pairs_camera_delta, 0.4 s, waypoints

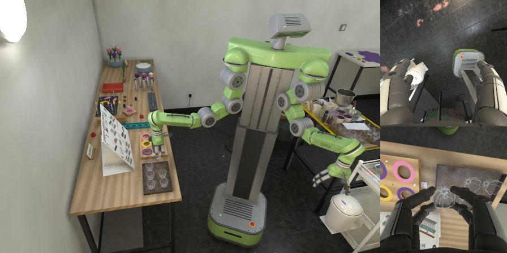R -193 159 1473, -4 81 58, 34 56 -75, 27, tips 18 -22 146, 18 21 146, -18 22 146, -18 -22 147. L 704 301 1222, -3 81 59, -95 -21 23, 126, tips 18 74 147, 18 -74 147, -18 -74 147, -18 74 147. Base. Camera 1122, 4 -81 -58

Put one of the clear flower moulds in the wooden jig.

R: position x=-49 y=-51 z=+47 rotation rx=+0.1 ry=-3.6 rz=-2.9 grip=-4 thumb thumb_x=+0 thumb_y=+1 thumb_z=+0 index index_x=+0 index_y=-2 index_z=+0 middle middle_x=+0 middle_y=-3 middle_z=-1 ring ring_x=+0 ring_y=+4 ring_z=-1 | L: position x=-1 y=-1 z=+0 rotation rx=-0.1 ry=+0.0 rz=+0.0 | base forward=+0 left=+0 turn_left=+0.0
